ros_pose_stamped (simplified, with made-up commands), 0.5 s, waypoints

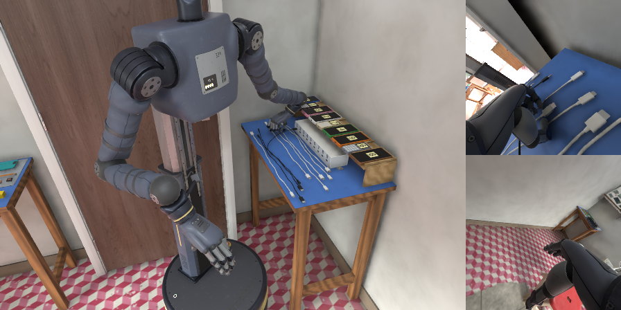R 341 -302 168, 0 0 -100, 99 17 0, 96, tips 15 -12 123, 21 106 124, 4 106 125, -13 107 122, -28 104 102. L -37 620 -2, -5 -5 -100, 67 74 -7, 11, tips 15 -28 106, 18 -64 107, 6 -44 74, -10 -40 66, -21 -39 60. Base. Camera 752 -672 830, -55 64 -54, 78 62 -5
right_pose: {position: {x: 0.3407, y: -0.3019, z: 0.1682}, orientation: {x: -0.644, y: -0.765, z: 0.001, w: 0.001}}
right_gripper: {position: 0.0960}
right_thumb: {thumb_x: 0.0150, thumb_y: -0.0121, thumb_z: 0.1230}
right_index: {index_x: 0.0211, index_y: 0.1057, index_z: 0.1242}
right_middle: {middle_x: 0.0039, middle_y: 0.1064, middle_z: 0.1253}
right_ring: {ring_x: -0.0126, ring_y: 0.1068, ring_z: 0.1216}
right_little: {little_x: -0.0282, little_y: 0.1044, little_z: 0.1022}
left_pose: {position: {x: -0.0369, y: 0.6204, z: -0.0021}, orientation: {x: -0.357, y: -0.933, z: 0.031, w: 0.014}}
left_gripper: {position: 0.0112}
left_thumb: {thumb_x: 0.0147, thumb_y: -0.0276, thumb_z: 0.1060}
left_index: {index_x: 0.0176, index_y: -0.0640, index_z: 0.1074}
left_middle: {middle_x: 0.0061, middle_y: -0.0436, middle_z: 0.0741}
left_ring: {ring_x: -0.0098, ring_y: -0.0401, ring_z: 0.0661}
left_little: {little_x: -0.0215, little_y: -0.0390, little_z: 0.0598}
base: {forward: 0.0000, left: 0.0000, turn_left: 0.000}

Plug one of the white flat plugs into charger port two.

right_pose: {position: {x: 0.3402, y: -0.3002, z: 0.1692}, orientation: {x: -0.644, y: -0.765, z: 0.002, w: 0.000}}
right_thumb: {thumb_x: 0.0149, thumb_y: -0.0120, thumb_z: 0.1231}
right_index: {index_x: 0.0211, index_y: 0.1056, index_z: 0.1243}
right_middle: {middle_x: 0.0039, middle_y: 0.1063, middle_z: 0.1253}
right_ring: {ring_x: -0.0126, ring_y: 0.1067, ring_z: 0.1216}
right_little: {little_x: -0.0282, little_y: 0.1043, little_z: 0.1022}
left_pose: {position: {x: -0.0403, y: 0.6233, z: -0.0060}, orientation: {x: -0.356, y: -0.934, z: 0.034, w: 0.013}}
left_gripper: {position: 0.0131}
left_thumb: {thumb_x: 0.0200, thumb_y: -0.0261, thumb_z: 0.1091}
left_index: {index_x: 0.0178, index_y: -0.0642, index_z: 0.1078}
left_little: {little_x: -0.0212, little_y: -0.0385, little_z: 0.0596}
base: {forward: -0.0001, left: 0.0000, turn_left: 0.000}
